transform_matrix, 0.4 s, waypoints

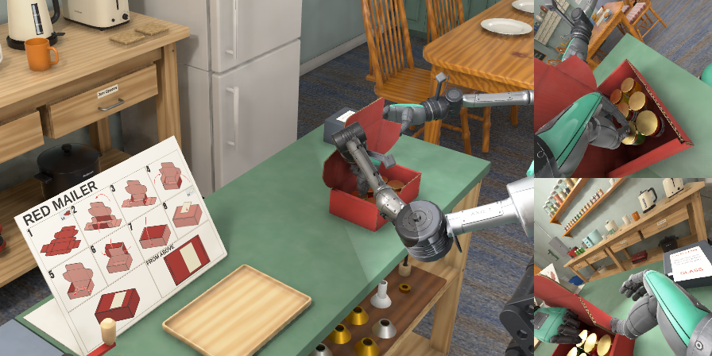R 600 -157 951, 9 93 -35, 100 -9 0, 48, tips 15 16 124, 21 79 125, 4 79 125, -13 79 121, -27 81 109. L 555 39 879, 11 -1 -99, 6 100 0, 0, tips 15 -43 122, 17 -52 123, 7 -45 63, -10 -42 56, -22 -42 51. Base. Camera -76 1454 1805, 47 -72 -50, -83 -55 1
right matrix: 0.032 0.996 0.086 0.600 0.344 -0.092 0.935 -0.157 0.939 -0.001 -0.345 0.951; gripper: 0.048; thumb: 0.015 0.016 0.124; index: 0.021 0.079 0.125; middle: 0.004 0.079 0.125; ring: -0.013 0.079 0.121; little: -0.027 0.081 0.109
left matrix: -0.992 0.063 0.113 0.555 0.062 0.998 -0.012 0.039 -0.114 -0.004 -0.994 0.879; gripper: 0.000; thumb: 0.015 -0.043 0.122; index: 0.017 -0.052 0.123; middle: 0.007 -0.045 0.063; ring: -0.010 -0.042 0.056; little: -0.022 -0.042 0.051
base: 0.000 0.000 0.000

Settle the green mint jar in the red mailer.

right matrix: -0.003 1.000 -0.020 0.588 0.339 0.020 0.941 -0.128 0.941 -0.004 -0.339 0.963; gripper: 0.053; thumb: 0.016 0.010 0.124
left matrix: -0.993 0.063 0.101 0.554 0.064 0.998 -0.001 0.042 -0.101 0.005 -0.995 0.867; thumb: 0.016 -0.047 0.121; index: 0.017 -0.048 0.122; ring: -0.010 -0.043 0.056
